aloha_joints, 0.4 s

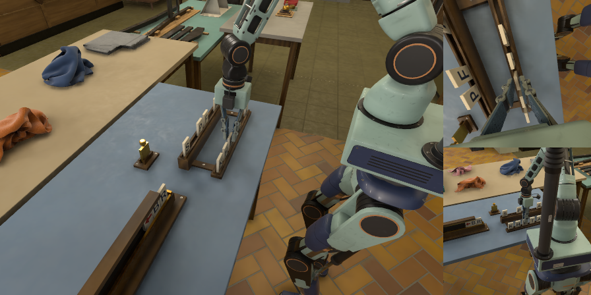R joints 13 41 28 121 -42 28 -52, 433 76 72, 1 0 -100, -99 -17 0, 16. Torso joints 424. Base. Camera 149 693 612, 34 -67 -66, -88 -47 2
[0.235, 0.722, 0.493, 2.105, -0.737, 0.484, -0.916, 0.12, 0.424, 0.000, 0.000, 0.000]

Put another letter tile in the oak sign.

[0.227, 0.730, 0.482, 2.104, -0.745, 0.475, -0.908, 0.00, 0.424, 0.000, 0.000, 0.000]
